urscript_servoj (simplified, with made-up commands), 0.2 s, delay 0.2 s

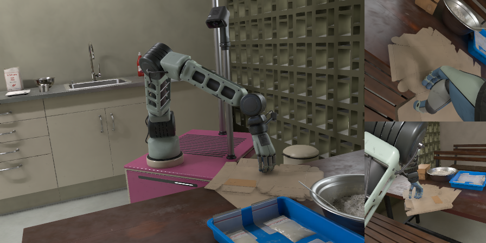R joints -31 42 52 94 134 -51 -127, 535 547 26, -32 -23 -92, 63 67 -39, 36, tips 12 14 104, 17 63 105, 3 63 105, -10 65 102, -23 67 92. Camera 1699 931 478, -83 -51 -22, -50 86 -8
servoj([-0.5338, 0.7314, 0.9005, 1.6327, 2.3427, -0.8814, -2.2174])
rq_move(140)
set_thumb([0.012, 0.014, 0.104])
set_index([0.017, 0.063, 0.105])
set_middle([0.003, 0.063, 0.105])
set_ring([-0.010, 0.065, 0.102])
set_little([-0.023, 0.067, 0.092])

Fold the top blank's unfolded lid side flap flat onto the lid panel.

servoj([-0.5475, 0.6636, 0.8546, 1.7205, 2.2489, -0.7477, -2.1022])
rq_move(0)
set_thumb([0.013, -0.009, 0.104])
set_index([0.018, 0.099, 0.099])
set_middle([0.004, 0.098, 0.103])
set_ring([-0.010, 0.095, 0.100])
set_little([-0.023, 0.084, 0.087])
